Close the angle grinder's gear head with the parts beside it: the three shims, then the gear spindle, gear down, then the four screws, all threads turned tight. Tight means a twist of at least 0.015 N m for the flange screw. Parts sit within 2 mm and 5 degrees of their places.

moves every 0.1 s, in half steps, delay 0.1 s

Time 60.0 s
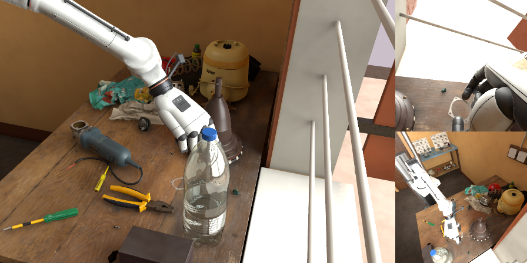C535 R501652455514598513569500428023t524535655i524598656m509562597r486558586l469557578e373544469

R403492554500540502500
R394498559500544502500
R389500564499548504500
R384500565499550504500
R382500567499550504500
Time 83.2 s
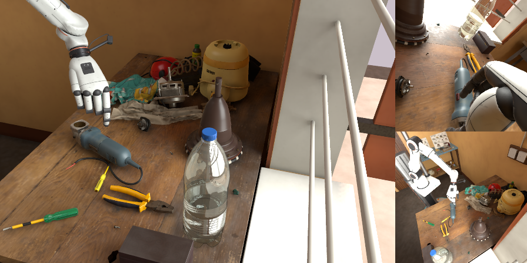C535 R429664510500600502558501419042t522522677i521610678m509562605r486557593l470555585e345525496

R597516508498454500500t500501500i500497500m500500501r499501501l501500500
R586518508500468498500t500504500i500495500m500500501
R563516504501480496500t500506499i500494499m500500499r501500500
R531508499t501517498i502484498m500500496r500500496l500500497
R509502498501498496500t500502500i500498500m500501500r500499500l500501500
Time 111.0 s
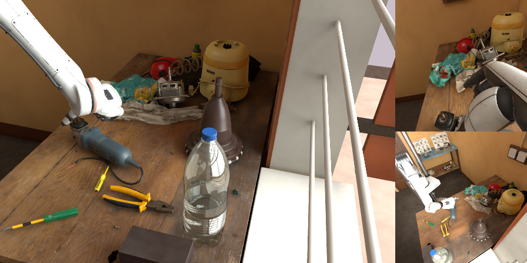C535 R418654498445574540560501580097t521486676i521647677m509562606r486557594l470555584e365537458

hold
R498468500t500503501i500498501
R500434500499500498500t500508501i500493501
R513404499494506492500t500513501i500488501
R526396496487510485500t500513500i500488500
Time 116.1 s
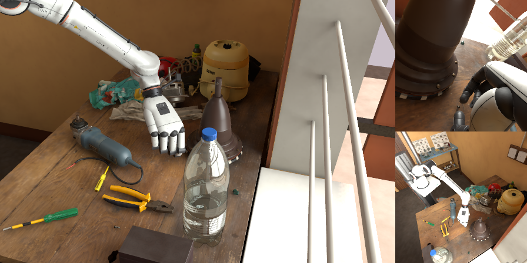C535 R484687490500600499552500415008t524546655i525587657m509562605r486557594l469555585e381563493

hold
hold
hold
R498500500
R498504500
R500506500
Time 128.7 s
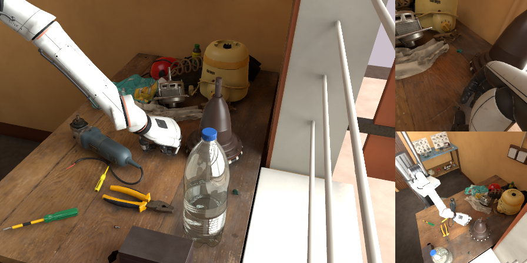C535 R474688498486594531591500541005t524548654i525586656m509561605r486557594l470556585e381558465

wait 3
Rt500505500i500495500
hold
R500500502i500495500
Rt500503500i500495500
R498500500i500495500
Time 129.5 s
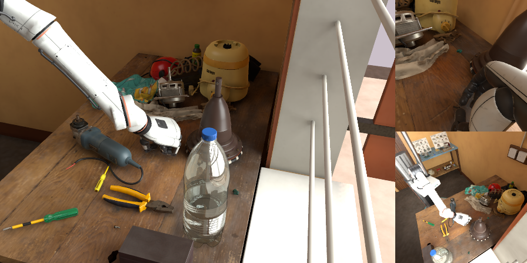C535 R474688498486594531591500541000t524553654i526580657m509561605r486557594l470556585e381558465

Rt500503500i501495500
Rt500503500i501495500
Rt500503500
Rt500500499i500499499
Rt500502498i500497497m500500497r500500497l501500497
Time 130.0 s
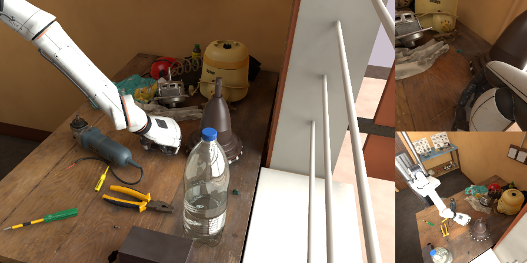C535 R474688498486594531591500541000t524555655i527576657m509561605r486557594l470556585e381558465

Ri500497498m500500495r500500496l501500496
Rr500500496
Rt500502500i500498500m500500495r500500496l501501496
Ri500499500m500500496r500500496
Ri500498499m500500496r500501496l500501497
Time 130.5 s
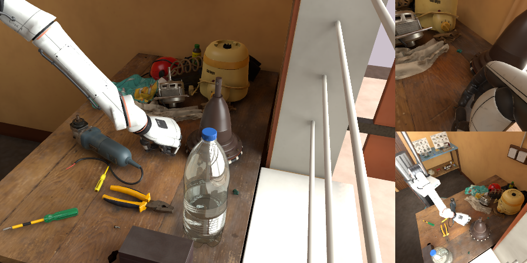C535 R474688498486594531591500541000t524555654i526575657m509562598r486557587l470557579e381558465

Rt500501499i500499499m500500499r500500499l500500499
Rt500500499i500500499m500500503r500500502l500499502
Rt500499500i500501500m500500503
Rt500498500i500502500r500500502
Rt500497500i500503500
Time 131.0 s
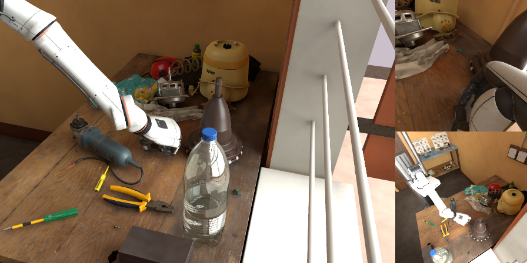C535 R474688498486594531591500541000t525554654i526577656m509562599r486557588l470556580e382558465

Rt500496500
Rt500492501i499507500m500500503r500500502l500500502
Rt500492501r500500503
Rt500493502m499500503l500500502
Rm499500503r499500503l500500502
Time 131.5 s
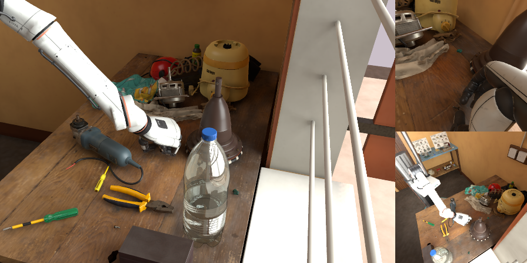C535 R474688498486594531591500541006t525546654i526585656m509562602r486557591l469556582e382558465

Rm500500503
Rt499497501l501500502
Rt499498501
hold
R498498500t499499501
R499498498
Rt499500501
R499500498
Rt499501501
hold
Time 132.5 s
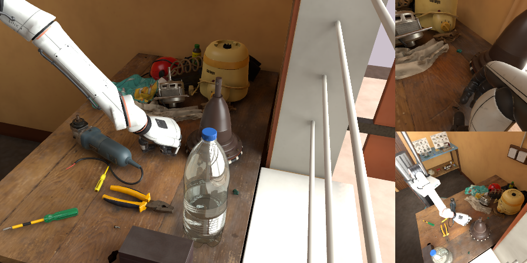C535 R474688497486594531591500541006t525545655i526585656m509561605r486557594l470556584e381558465

R500502500
hold
Rt498501501
R498500500
hold
hold
R500500500
Rt499500500
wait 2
Rt500505500i500496501
R498498500
Rt500505500i500495500
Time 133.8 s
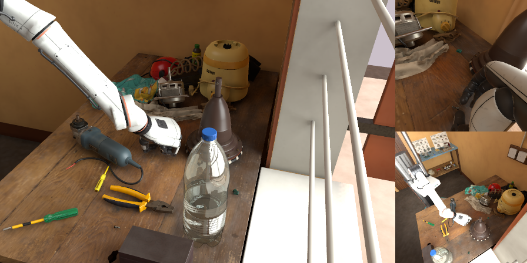C535 R474688497486594531591500541000t524550655i526582657m509561605r486557594l470556584e381558465

Rt500504500i501494500
hold
Rt500503500i501495500
R500500500t500504500i500496500
Rt500504500
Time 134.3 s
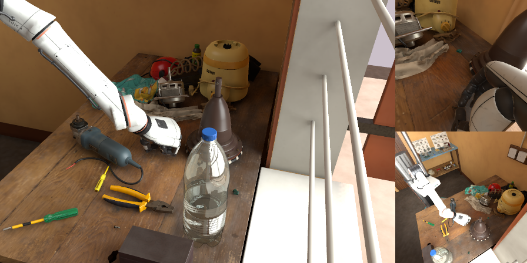C535 R474688497486594531591500541000t524555655i527575658m509561605r486557594l470556584e381558465

R498502500t500501499i500498499
Rt500502498i501496497m500500497r500501497l500500498
Rm500500495r500500496l501500496
Rt500504498i501495497r500500496
Rm500500495r500500496l501501496
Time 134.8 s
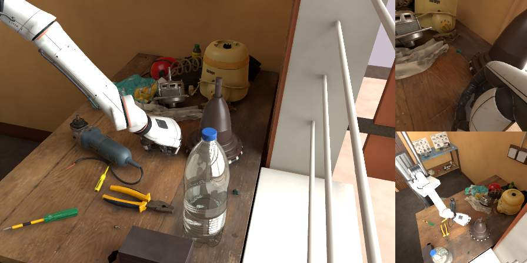C535 R474688497486594531591500541000t525555654i527575657m509562600r486557590l470556581e382558465

R498482500m500500496r500500496l501501497
R498452500m500500496r500501496l500501497
R500414500t500503499i501496498m500500496r500501496l500501497
R498384500m500501497
R498368500r500502498
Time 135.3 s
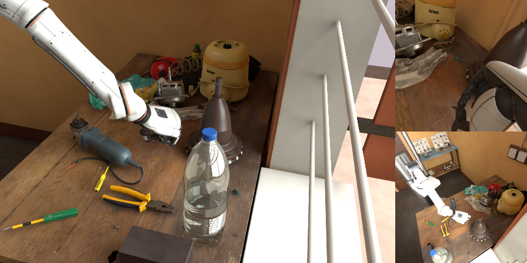C535 R474672497487594531591499541000t524555655i527575657m510562594r486558584l469558576e375548465

R498362500500500502500t500504498m500501499l500500499
R495366503492500500500m500501499r499502498
R486374507479498495500l500501499
R476400513465498490500m500500499
R470442516456498488500
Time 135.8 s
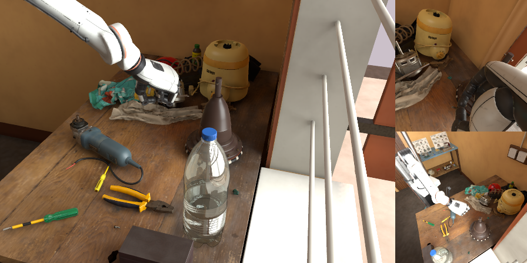C535 R472639498492598518592500540000t524555655i527575657m510563592r485560582l469559575e358529470

R469476517452498487500
R474490516456498486500
R478494513464498487500
R481498510469498491500
R484500509473498492500
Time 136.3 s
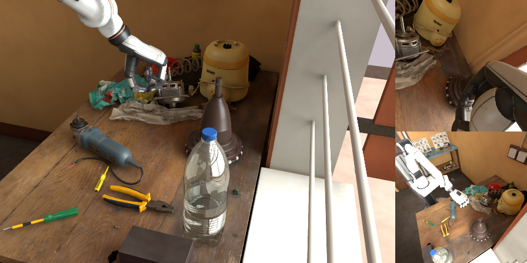C535 R466636500503598482592504540000t524555655i527575657m510563592r485560582l469559574e346521478

R486498509475498492500
R484498509477500493500
R484500507477500493500
R484502507475498492500
R482502508471500491500
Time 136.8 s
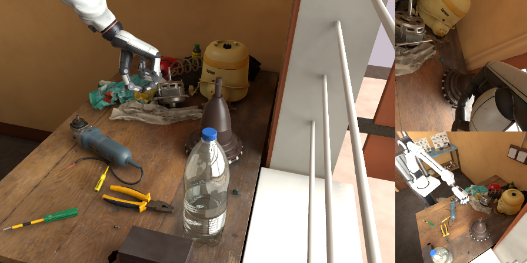C535 R462636501510592461592506539000t524555655i527575657m510563592r485560582l469559574e343520483

R481502510469500491500
R476502513464498487500
R473506512456498486500
R468512515448500484500
R468532515444500483500
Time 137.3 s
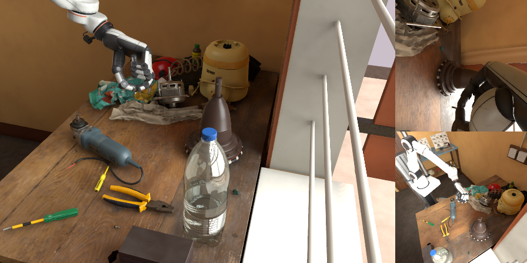C535 R456637502520571432593509536000t524555655i527575657m510563592r485560582l469559574e343522492

R470568514449500482500
R475604509460500487500
R485626503477498495500
R492632498
R495622497498500500500
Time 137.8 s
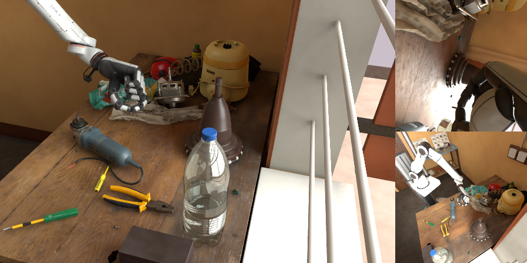C535 R452663504525546415594510533000t524555655i527575657m510563592r485560582l469559574e358541510

R495606497
R497580497
R497552497
R497524497
R499506498
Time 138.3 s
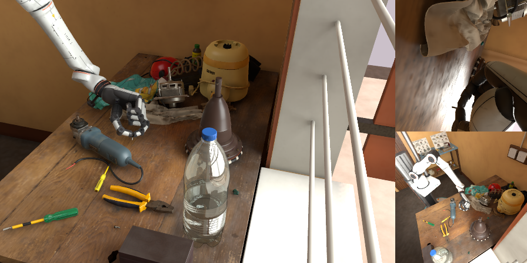C535 R452682504525546415594510533000t524555655i527575657m510563592r485560582l469559574e365554516

hold
R499498498t501503499i500497499m499500502r500500501l501499501
Rm499499503r500499502l501499502
Rm500499503r500499503l501499502
R499498498m500500502l501499502
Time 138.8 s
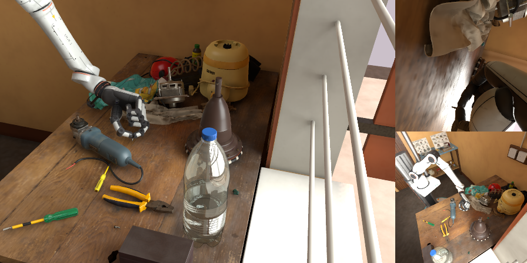C535 R452682504525546415594510533000t525555655i526575657m509562594r486559584l469558576e366554516

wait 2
R499498498
R499500498
R499502498
R499502498
R499502498
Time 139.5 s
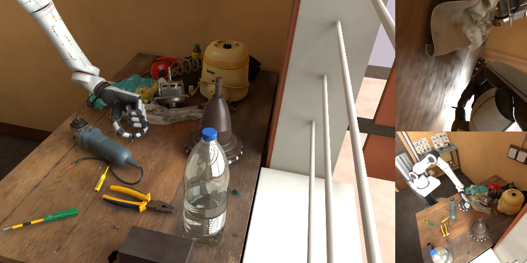C535 R452682503525546415594510533000t525555655i526575657m509562595r486559585l470557577e366554516

R499502498
R499504498
hold
R499498498
hold
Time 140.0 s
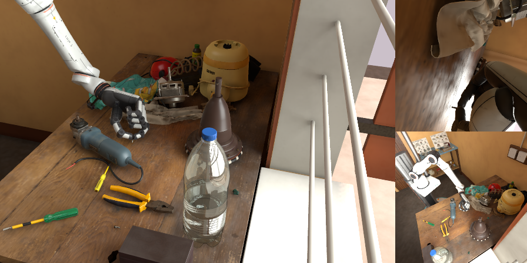C535 R452683503525546415594510533000t525555655i526575657m509562595r486559585l470557577e366555516

hold
hold
hold
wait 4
R500500500
hold
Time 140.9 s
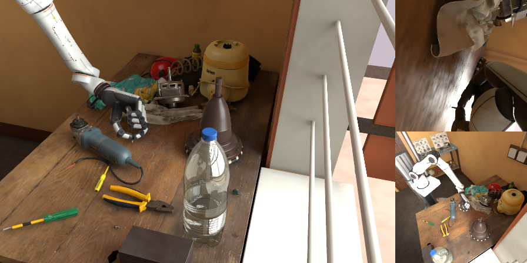C535 R452683503525546415594510533000t524555655i526575657m509562595r486559585l470557577e366555516

hold
R497500497504500501500
R497500497507500504500
R499498498513500505500
R499498496519502506500
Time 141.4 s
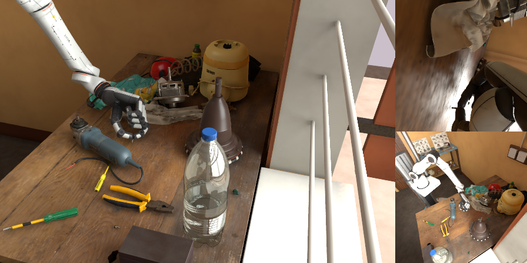C535 R452684504524551418594510534000t524555655i526575658m509562595r486559585l470557577e366553514

R500498492524502510500t500502499i501497498m500500501
R500498492530502513500
R500498492532502514500i501496498
R499498494530502513500t500503499m500500499l500500499
R500498492530502511500m500500498r500500498l500501499
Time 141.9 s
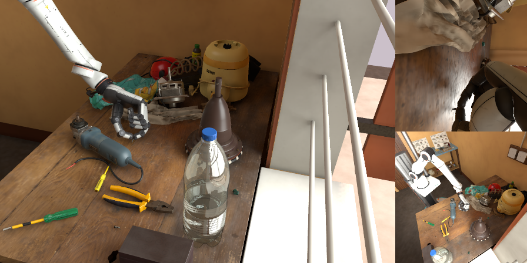C535 R452684504516572433593511535000t524555655i527575657m509562596r486559585l469557577e364543505

R500498492526502510500t501504498i501495497m500501497r500501498l501501498
R499500494521502509500r500501497l501501498
R499500496513502505500m500501498
R499498496l500500499
Ri500498499
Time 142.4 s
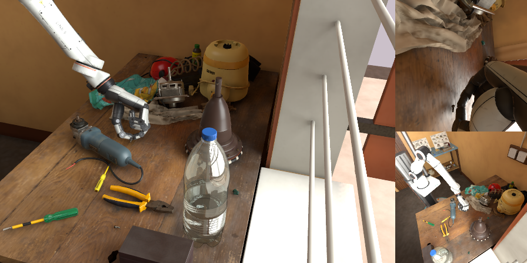C535 R452685503510583445593512536000t524556654i527573656m509564592r486560582l469558575e364540499

Ri500497499
hold
hold
hold
Rm500500499
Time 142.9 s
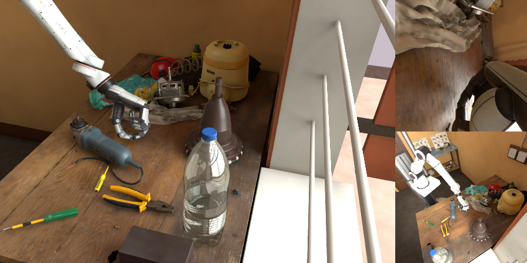C535 R452685503511583445593512536000t524556654i527573656m509564592r486560582l469558574e363540499

Rt501502499i500498499
Rm500499502r500500501l501500501
Rt500501499i500499499m500499503r500500502l501499502
Rm500499504r500499503l501499502
Rl501499502
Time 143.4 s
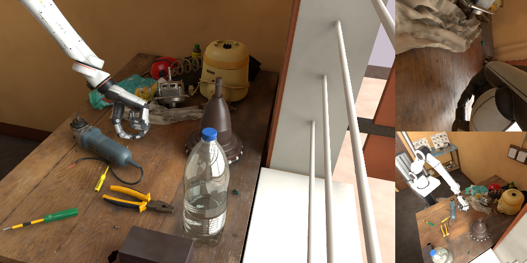C535 R452685503511583445593512536000t524556654i527574656m509562594r486559584l469557576e363540499

Rm500500502
Rr500500501
hold
R499490498502502500500i500499500m500500501l500500501
R497472495504508499500t501498500i500504500m500500503r500500503l501500502
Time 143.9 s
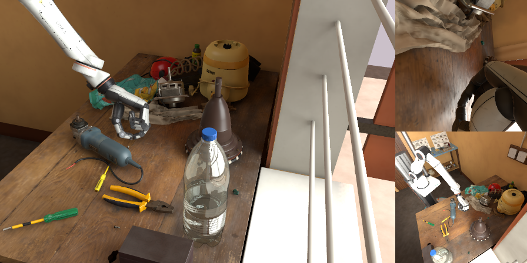C535 R452684503510583445593512535000t524556654i527574656m509562596r486559586l470557578e363539498

R495460486507522497500t501493500i499510500m500500507l501498504
R493472478510540494500t500492501i498512500m499500507r500500503l501498504
R492490472510552492500m500499505r500500503l500499503
R491496469511554490500m500500503r500500503l500500502
R490496473509550490500r500500503l500501502
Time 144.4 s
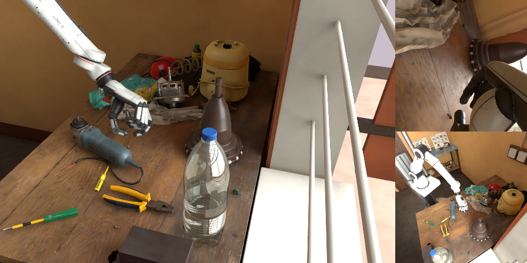C535 R449679498497588453600504500005t524547655i525586656m509561605r486559591l470555583e361537498

R491496477506540491500r500499502
R493498484503526495500r500499502
R498498491500512498500
hold
hold
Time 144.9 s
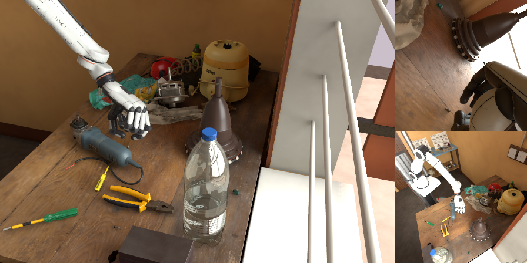C535 R448679495491590457598500479006t524547655i525587657m509562605r486557594l470556584e362538498

hold
R495512497500494500500
R493526494500488500500
R496532493500490500500
R497526495500494500500
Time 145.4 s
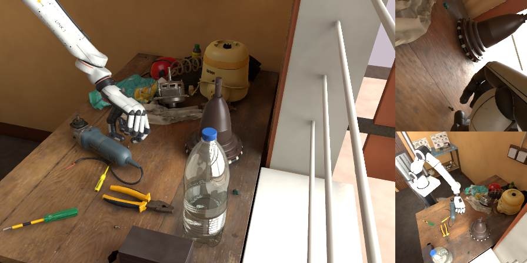C535 R448684494493590456599500485006t524547655i525587657m509562605r486557594l470556584e364540498

R497514497
hold
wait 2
R499500498
R500504498500500498500
R500504498
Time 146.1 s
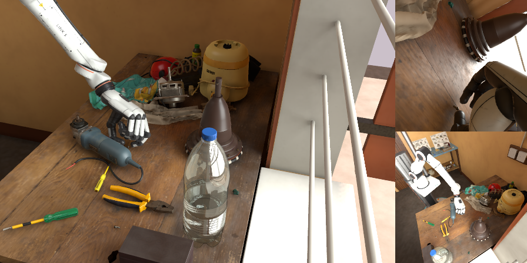C535 R447686494494590456599500486006t524547655i525587657m509562605r486557594l470556584e365541498

R499504498
R498504500
R498504500
R498504500
R499504498
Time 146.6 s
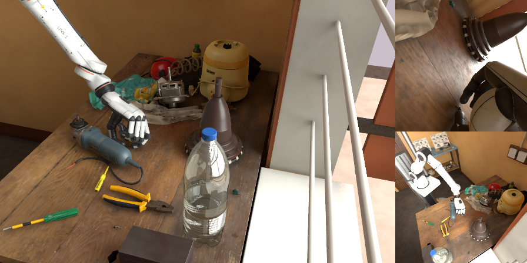C535 R448687494494590456599500486006t524547655i525587656m509562605r486557594l470556584e366542499

R499498498
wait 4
Ri500499500
Rt500501500
Rt500505500i500496500
hold
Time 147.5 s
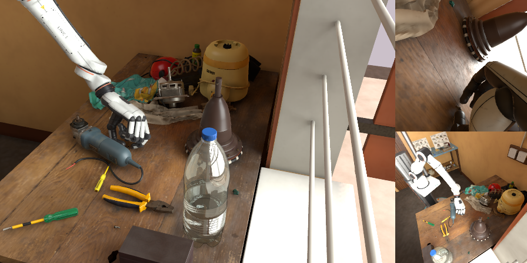C535 R448687494494590456599500486004t524549655i525586657m509562605r486557594l470556584e366542499

Rt500504500i500496500
Rt500503500i500496500
Ri500496500
Rt500503500i500496500
Rt500504500i500496500
